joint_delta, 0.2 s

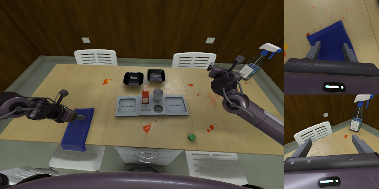R joints 25 63 -41 113 24 -66 60, 618 -390 222, 83 -48 -29, -50 -87 0, 110. L joints 42 94 -67 120 -41 -8 85, 419 362 43, 38 -18 -91, -43 -90 0, 60. Torso joints 657. Base. Camera 130 4 611, 61 3 -79, 4 -100 0

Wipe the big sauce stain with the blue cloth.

L499501499501502500499500 B500500500
